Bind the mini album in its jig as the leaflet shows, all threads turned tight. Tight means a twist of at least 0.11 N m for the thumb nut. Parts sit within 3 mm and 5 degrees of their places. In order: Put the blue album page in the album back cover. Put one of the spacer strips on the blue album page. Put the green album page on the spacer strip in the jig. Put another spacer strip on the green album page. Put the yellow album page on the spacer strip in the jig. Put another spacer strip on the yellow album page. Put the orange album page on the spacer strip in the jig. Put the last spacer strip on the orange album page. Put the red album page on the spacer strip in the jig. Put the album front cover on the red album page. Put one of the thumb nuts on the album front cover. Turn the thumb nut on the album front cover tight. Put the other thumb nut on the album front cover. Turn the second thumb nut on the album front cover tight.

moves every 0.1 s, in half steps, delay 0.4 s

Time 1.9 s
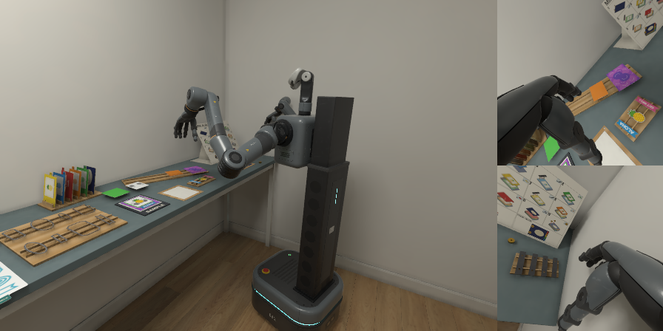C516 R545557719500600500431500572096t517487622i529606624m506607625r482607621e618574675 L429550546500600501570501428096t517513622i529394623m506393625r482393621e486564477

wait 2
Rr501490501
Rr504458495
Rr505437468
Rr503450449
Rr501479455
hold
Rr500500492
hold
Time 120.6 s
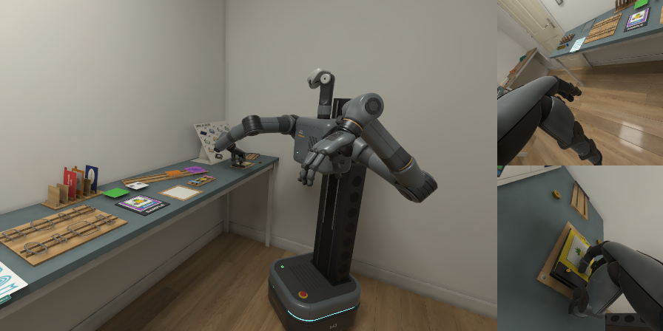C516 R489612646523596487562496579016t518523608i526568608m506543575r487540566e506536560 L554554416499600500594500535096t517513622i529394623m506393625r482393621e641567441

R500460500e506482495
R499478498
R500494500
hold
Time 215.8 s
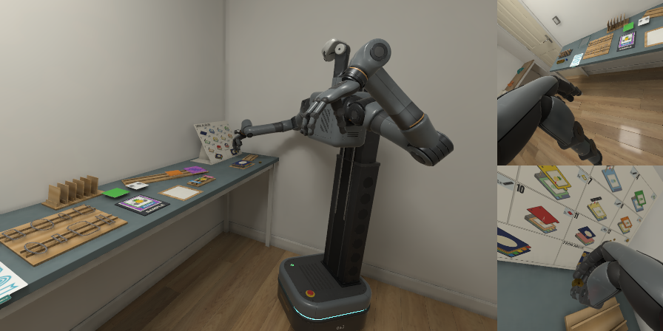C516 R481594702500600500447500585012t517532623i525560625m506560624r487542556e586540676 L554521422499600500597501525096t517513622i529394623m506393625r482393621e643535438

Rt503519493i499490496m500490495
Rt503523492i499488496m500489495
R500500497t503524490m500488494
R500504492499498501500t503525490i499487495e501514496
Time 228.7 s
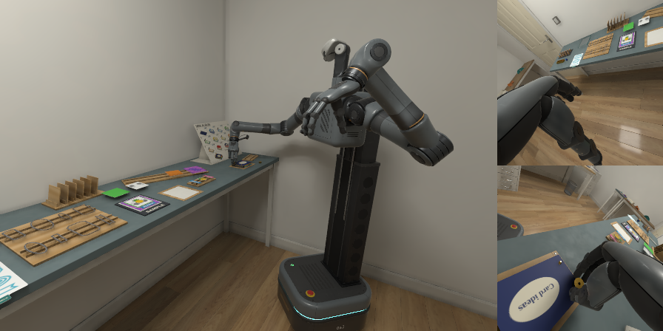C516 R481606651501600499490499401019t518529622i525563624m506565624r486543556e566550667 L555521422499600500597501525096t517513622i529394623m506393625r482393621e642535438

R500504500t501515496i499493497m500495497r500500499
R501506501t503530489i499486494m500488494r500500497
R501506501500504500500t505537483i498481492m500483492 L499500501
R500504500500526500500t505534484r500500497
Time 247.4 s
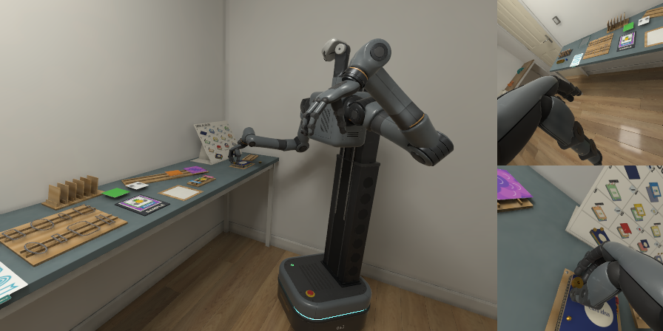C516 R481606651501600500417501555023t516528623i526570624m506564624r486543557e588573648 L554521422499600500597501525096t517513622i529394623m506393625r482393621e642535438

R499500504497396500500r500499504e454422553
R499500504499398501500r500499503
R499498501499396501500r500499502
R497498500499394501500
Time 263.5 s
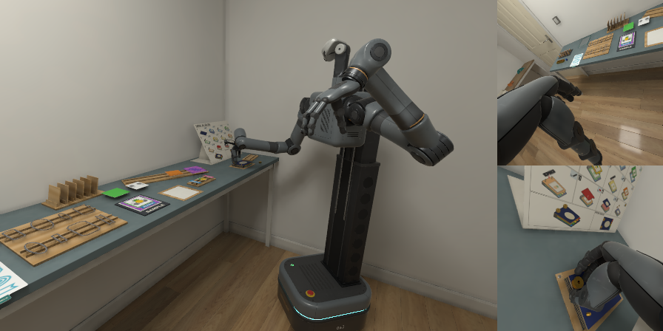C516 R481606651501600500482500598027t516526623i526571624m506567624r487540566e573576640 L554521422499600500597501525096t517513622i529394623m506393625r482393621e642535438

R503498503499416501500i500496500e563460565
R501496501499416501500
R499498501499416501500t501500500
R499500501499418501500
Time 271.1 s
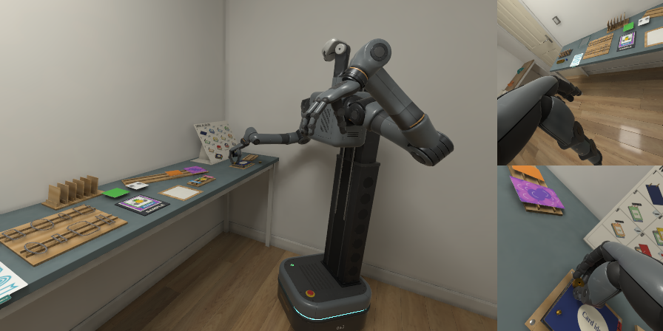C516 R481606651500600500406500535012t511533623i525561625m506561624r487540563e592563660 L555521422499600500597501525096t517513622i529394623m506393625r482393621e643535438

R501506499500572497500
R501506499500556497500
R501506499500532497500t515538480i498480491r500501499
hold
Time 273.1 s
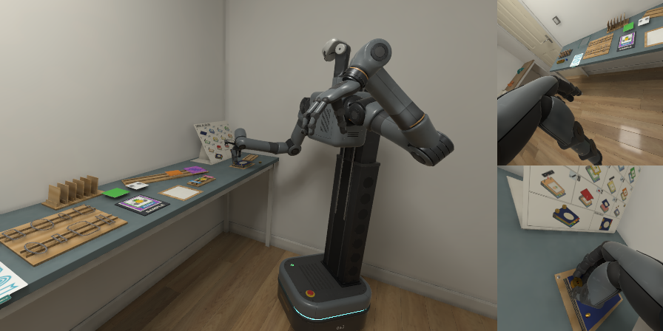C516 R481606651500600501483500599013t514531623i525563625m506558624r486543557e573576638 L555521422499600500597501525096t517513622i529394623m506393625r482393621e642535438

Rt501498500i501507500m500505500r500498507
Ri501506501m500501501r500499505
Rm500499501
R500504503499498499500r500500502
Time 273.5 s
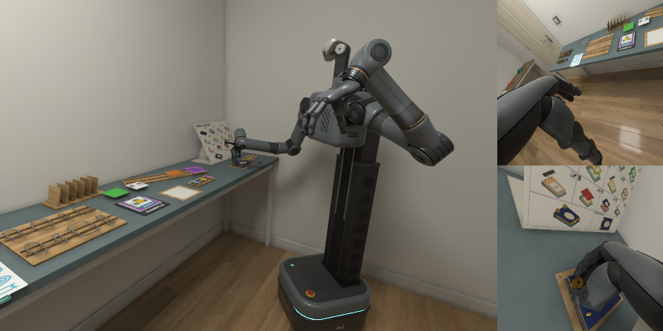C516 R481607651500600500483500599024t516526623i525566624m506566624r487542560e573576638 L555521422499600500597501525096t517513622i529394623m506393625r482393621e643535438

R501502501499480499500t500501501m500499501
R501500501499456501500i500499501
R501500501499432501500i500496500m500500501e558480555
R501498501499416501500
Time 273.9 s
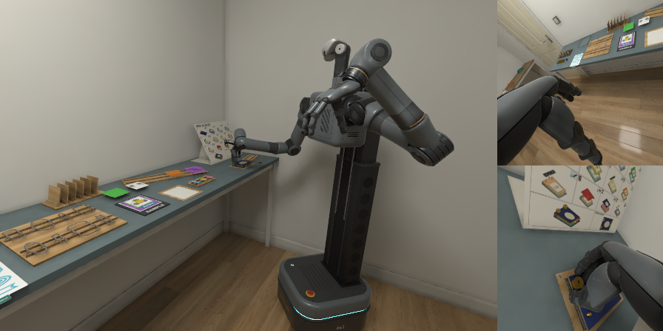C516 R481607651501600500482500598028t516525623i526571625m506568624r487540566e573576638 L555521422499600500597501525096t517513622i529394623m506393625r482393621e643535438

R501498501499408501500
R503498503499406501500i500499500
R501498501499420501500t500500499m500501500e544448561
R500498503499436501500
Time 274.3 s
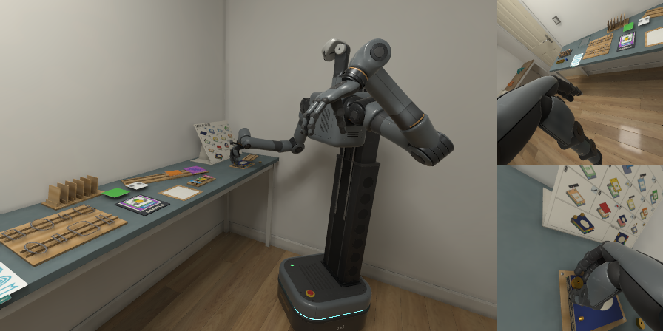C516 R481606651501600500448500585026t516526624i526569625m506566625r487540567e580574645 L554521422499600500597501525096t517513622i529394623m506393625r482393621e642535438

R499498501499462501500
hold
hold
hold
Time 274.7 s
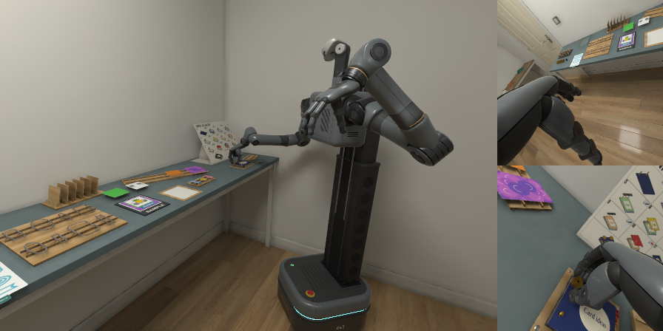C516 R481606651501600500408501539025t517526624i525568625m506567625r487540567e591565658 L554521422499600500597501525096t517513622i529394623m506393625r482393621e642535438

R501502501t500501501i500497500m500497500
R501506501t500504501i499494500m500494500
R500508500i499494500
Rt500506500i500499500m500494500
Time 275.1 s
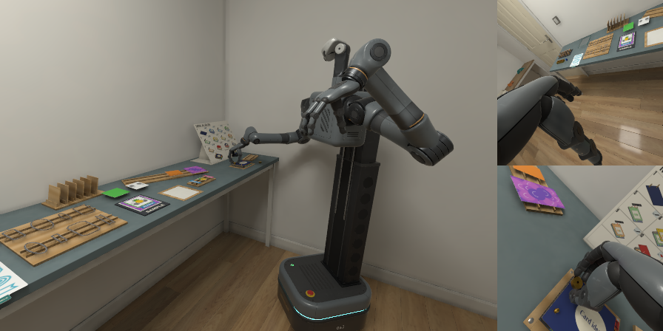C516 R481606651501600500404501528025t517526623i525568625m506568625r487540567e593561662 L554521422499600500597501525096t517513622i529394623m506393625r482393621e643535438

R500508500t501507499m500494499
Rt501508499i500500499m500499499
hold
R503508500500504500500t501507499
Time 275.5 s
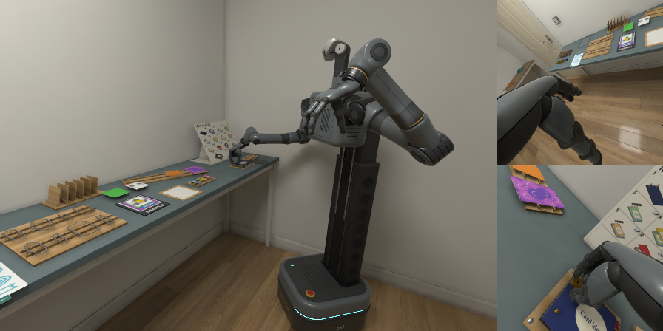C516 R481606651500600500404500528019t516528624i525565625m506562625r487540567e593561661 L555521422499600500597501525096t517513622i529394623m506393625r482393621e643535438

R500508500500520500500t501509498i500495499m500496499
R499508499500542500500t503523491i499487496m500488495r500500498
R499508499500564500500t506535483i498480493m500481491r500500497
R499508499501576499500t508538480i498479492m500480489r500500497
R497506497501572499500m500482491r500500497
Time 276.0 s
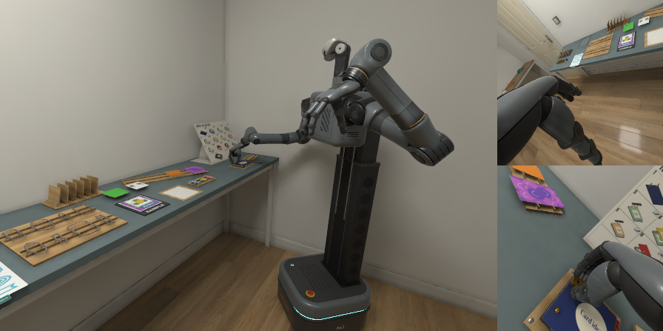C516 R481606652500600500405501530015t516532624i525566625m506562625r487540567e593563660 L555521422499600500597501525096t517513622i529394623m506393625r482393621e643535438

R497506497501558499500t511536481i498479492m500485492r500500497e462526462
R499506499501534499500t513536481r500500497
Rt515536481r500500497
hold
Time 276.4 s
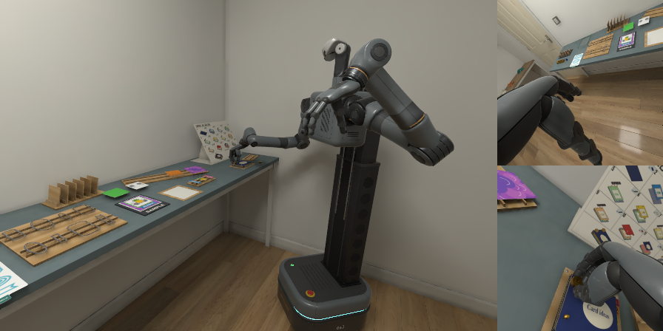C516 R481607651500600500424500565008t512536622i525563624m506557623r487540564e588570652 L555521422499600500597501525096t517513622i529394623m506393625r482393621e643535438

R501506499499502499500t516537480r500501497
hold
R499506499t511527489i499486495m500489495r500500499
Rt503508498i500495499m500497499r500499501
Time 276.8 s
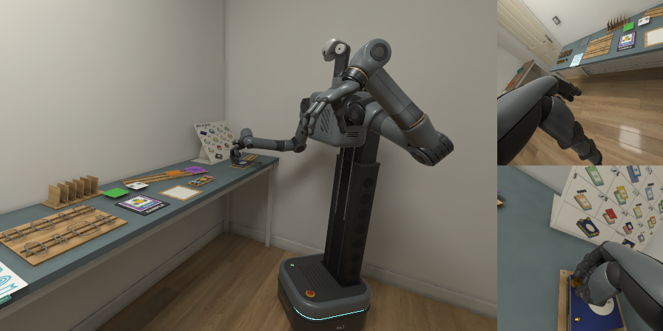C516 R481607651500600500444500583007t510536622i525562624m506557623r487540560e583573647 L555521422499600500597501525096t517513622i529394623m506393625r482393621e642535438

Rt499500500i500501500m500501500r500499502
Rt499499500i500501500m500501500
Rt500499500i500502500m500501500
R500506500t500498500i500502500m500502500
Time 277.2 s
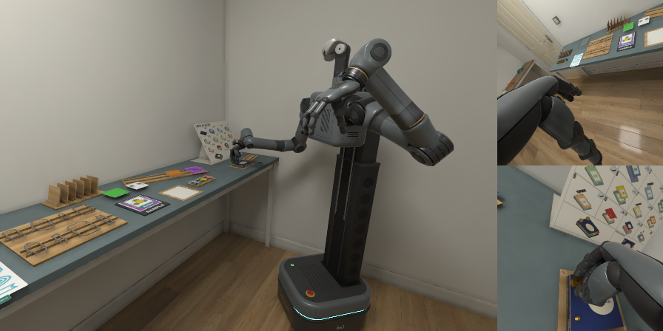C516 R481607651500600500444500583009t511536623i525563624m506558624r487540558e583573647 L555521422499600500597501525096t517513622i529394623m506393625r482393621e642535438

Rt502492500i501506500m500506500r500500501
Rt505490500i501508500m500509500r500500504
Rt508489500i501509500m500508500r500500505
Rt508491501i500502500r500500505
Rt505497501i500498500m500502501r500500504
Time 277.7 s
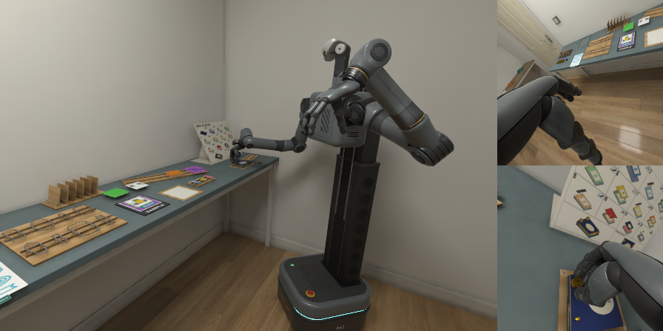C516 R481607651500600500444500583013t510534623i525565624m506560624r487540559e583573647 L555521422499600500597501525096t517513622i529394623m506393625r482393621e643535438

Rt500501501m500500501
R500502500500496500500i500496500
R500502500500478500500t499500500i500501500m500501500
R501500501500456500500t500511498i500496500m500496499r500501499
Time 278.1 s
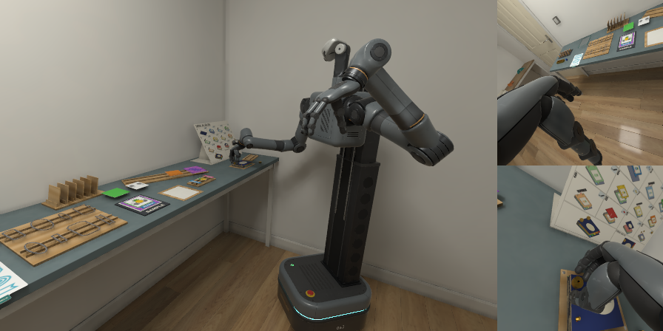C516 R481607651500600500444500583031t518523623i526573624m506568623r487540565e583573647 L555521422499600500597501525096t517513622i529394623m506393625r482393621e643535438

R501498504500434500500t501522494i499491498m500490497r500500497
R501498504499424501500t502528490i499486496m500487495
R501496501499432501500t499492502i500501501m500504502r500500501e531454554
R500496500499446501500t499489503m500506503
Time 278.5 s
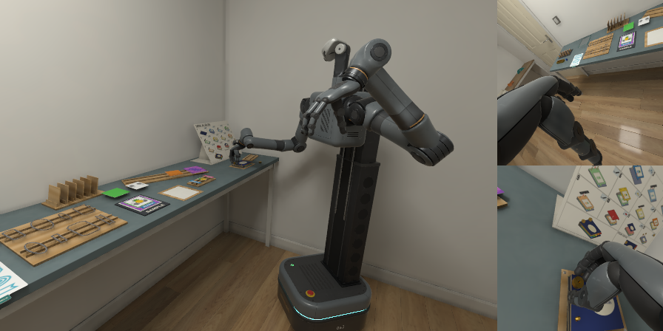C516 R481607651501600500435500576028t517525623i526570624m506568624r487540567e586571650 L554521422499600500597500525096t517513622i529394623m506393625r482393621e643535438

R499496501499470501500t498488503i500502501m500507503
Rt499495501m500503500
Rt500500499m500500499
Rt500502499i500500499
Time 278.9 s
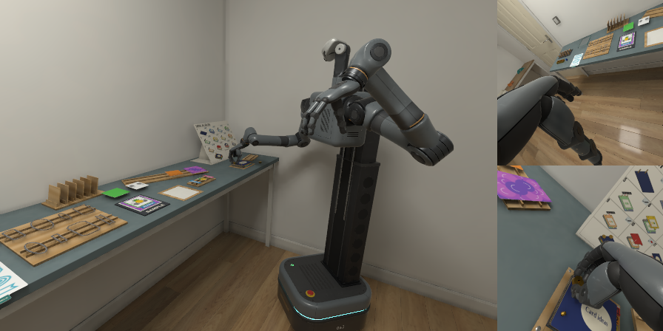C516 R481606651501600500407501536018t518532622i525567624m506564624r487540565e593563661 L554521422499600500597501525096t517513622i529394623m506393625r482393621e642535438

Rt500506500i500496500m500496500
R500504500i500495500m500495500
R500506500m500495500
R500506500t500505500i500499500m500495500
R500506500t500506500m500495500
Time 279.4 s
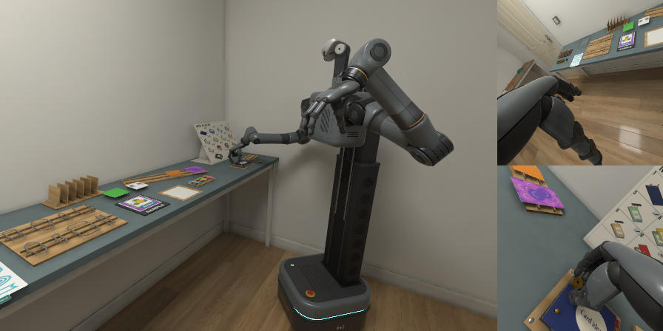C516 R481606651501600500404501528026t517526623i525568624m506568624r487540566e593562661 L554521422499600500597501525096t517513622i529394623m506393625r482393621e642535438

R500508500t501506500m500499500
Rm500501500
Rt502518494i499491497m500491496r500500499
R500510500500504500500t504531486i499483494m500483492r500500497
